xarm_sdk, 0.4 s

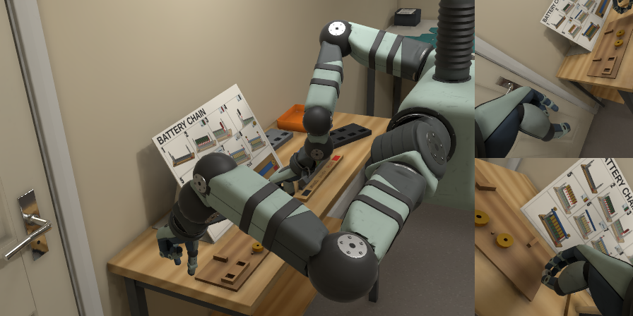R 449 -55 854, 1 -2 -100, 100 0 1, 8, tips 13 30 104, 20 51 105, 5 50 105, -8 34 52. L 413 419 993, 0 0 -100, -94 35 1, 16, tips 13 -19 105, 13 -60 105, 5 -36 62, -9 -34 55. Base. Camera -142 1116 1623, 47 -77 -43, -87 -49 -7
right.set_servo_cartesian([449.5, -54.9, 854.1, 179.3, 0.9, 90.2])
right.set_gripper_position(86)
right.move_thumb(13.1, 29.7, 103.6)
right.move_index(20.1, 51.0, 105.1)
right.move_middle(4.5, 50.1, 104.6)
right.move_ring(-8.5, 34.3, 51.9)
left.set_servo_cartesian([412.7, 419.4, 993.0, 179.7, 0.0, -110.5])
left.set_gripper_position(171)
left.move_thumb(13.2, -19.2, 104.9)
left.move_index(12.8, -59.6, 105.3)
left.move_middle(4.8, -36.4, 62.4)
left.move_ring(-8.6, -33.9, 55.0)
base.move(0.0, 0.0, 0.0)

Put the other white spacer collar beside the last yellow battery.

right.set_servo_cartesian([437.1, -125.6, 917.7, 179.8, 0.8, 90.1])
right.set_gripper_position(0)
right.move_thumb(12.8, 43.3, 99.1)
right.move_index(18.1, 41.9, 101.7)
right.move_middle(5.1, 43.2, 101.7)
right.move_ring(-8.4, 34.8, 48.7)
left.set_servo_cartesian([412.7, 419.1, 993.1, 179.7, 0.0, -110.5])
left.set_gripper_position(175)
left.move_thumb(13.1, -19.3, 104.9)
left.move_index(13.0, -59.1, 105.4)
left.move_middle(4.7, -36.5, 62.6)
left.move_ring(-8.6, -33.5, 54.3)
